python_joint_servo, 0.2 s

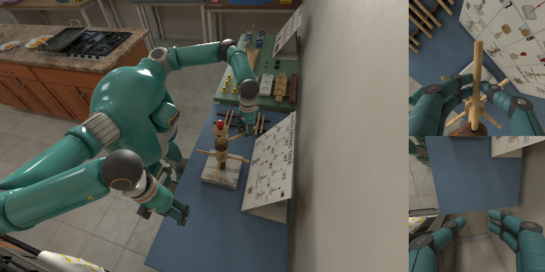R joints 133 108 -102 116 109 -92 33, 367 -401 379, 18 1 -98, 98 0 18, 34, tips 0 -26 146, 12 25 146, -12 25 147. L joints 98 41 -74 88 -84 90 23, 484 53 233, 0 -1 -100, 71 -71 1, 7, tips 0 12 145, 12 -12 146, -12 -12 146. Torso joints 478. Base. Camera 549 -512 902, -27 58 -77, 95 31 -10
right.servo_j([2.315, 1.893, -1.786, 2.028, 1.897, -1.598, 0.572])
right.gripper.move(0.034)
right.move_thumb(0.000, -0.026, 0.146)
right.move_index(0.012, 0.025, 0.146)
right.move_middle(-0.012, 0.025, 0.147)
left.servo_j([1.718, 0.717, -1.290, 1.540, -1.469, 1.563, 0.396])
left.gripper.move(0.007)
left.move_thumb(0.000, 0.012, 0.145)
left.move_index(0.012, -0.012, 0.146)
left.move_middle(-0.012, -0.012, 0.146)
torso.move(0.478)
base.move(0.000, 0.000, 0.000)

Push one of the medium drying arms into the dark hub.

right.gripper.move(0.033)
right.move_index(0.012, 0.024, 0.146)
right.move_middle(-0.012, 0.024, 0.147)
left.servo_j([1.721, 0.713, -1.292, 1.548, -1.473, 1.563, 0.410])
left.gripper.move(0.000)
left.move_thumb(0.000, 0.002, 0.141)
left.move_index(0.012, -0.005, 0.143)
left.move_middle(-0.012, -0.005, 0.143)
